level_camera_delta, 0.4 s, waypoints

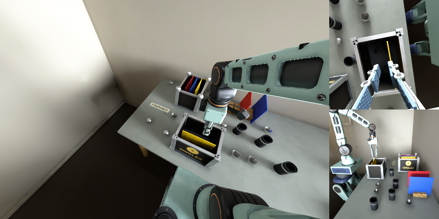R 192 446 238, 9 100 -3, -39 1 -92, 24. Base. Head 28 52. Camera 698, 0 79 62, 100 0 0

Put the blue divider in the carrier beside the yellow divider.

R641508571498449495500 B500500500
